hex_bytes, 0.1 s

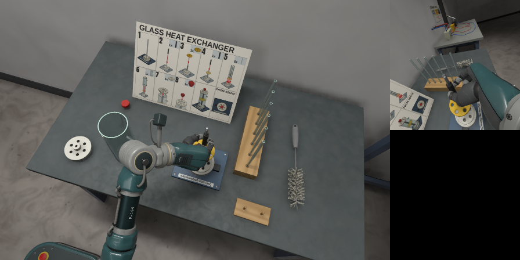R 58 681 319, 37 61 70, 89 -2 -45, 3, tips 16 33 124, 16 57 126, 7 45 63, -10 43 56, -22 42 51. Base. Camera 918, 4 89 46, 100 -4 0

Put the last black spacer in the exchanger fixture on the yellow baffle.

7E87FC811800800800FFF800800800800800800800800800800800800800800800800800800
